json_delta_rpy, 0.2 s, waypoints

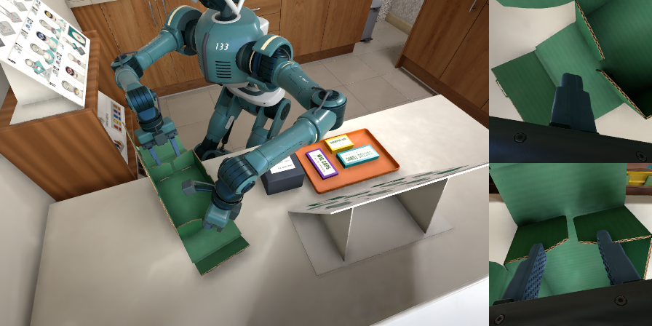R 476 124 83, 4 18 -98, -96 28 1, 55. L 561 405 104, 31 -27 -91, -87 -47 -16, 0. Base. Camera 713 687 717, -46 -43 -78, -65 76 -4

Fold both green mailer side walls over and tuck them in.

{"right": {"position": {"x": -1.2, "y": 2.9, "z": -10.0}, "grip": 0.51}, "left": {"position": {"x": 5.1, "y": 21.9, "z": 2.3}, "rotation": {"roll": 8.3, "pitch": -0.7, "yaw": -18.1}}}
